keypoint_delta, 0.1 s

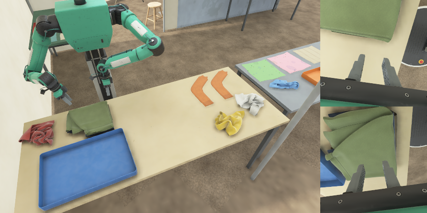R -633 911 949, 36 93 1, -31 11 95, 36. L -398 930 1060, -3 99 -14, -36 12 93, 36. Base. Camera 1870, -1 72 70, 100 2 0

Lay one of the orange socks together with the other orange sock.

R518476478499504507494500515 L523479479494498517497503508 B500500500
